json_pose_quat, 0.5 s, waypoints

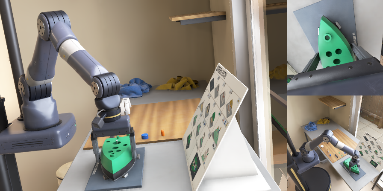R 420 -429 847, 0 0 -100, -100 -1 0, 100. Base. Camera 591 -1496 1269, -6 97 -22, 99 3 -12
{"arm": {"position": [0.420, -0.429, 0.847], "rotation": [0.000, -0.709, 0.705, 0.003], "gripper": 0.100}, "base": [0.000, 0.000, 0.000]}

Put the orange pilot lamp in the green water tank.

{"arm": {"position": [0.420, -0.429, 0.855], "gripper": 0.108}}
